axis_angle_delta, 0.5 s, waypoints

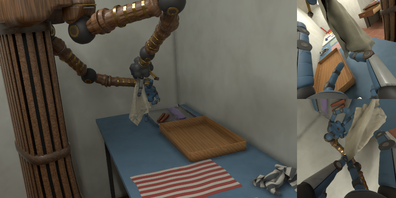R 490 -91 380, 30 76 -57, -87 46 15, 0, tips 0 -6 182, 116 0 177, -1 12 184, -116 0 177. L 565 -78 198, -60 -77 -22, -80 57 19, 32, tips 0 26 179, 143 0 160, 0 -26 179, -146 0 157. Base. Camera -579 -1548 725, 59 76 -26, 77 -63 -8

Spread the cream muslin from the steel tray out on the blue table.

right position: 0.0 0.0 0.0; thumb: 0.0 2.3 -1.3; index: 0.0 0.0 0.0; middle: 0.1 -3.4 -2.1; ring: 0.0 0.0 0.0
left position: -1.5 -1.9 -0.6; rotation: -0.57 -0.76 -0.30 9.3; gripper: 3.2; thumb: 0.0 0.0 0.0; index: 0.3 0.0 -0.3; middle: 0.0 0.0 0.0; ring: 0.0 0.0 0.0
base: 0.0 0.0 0.0
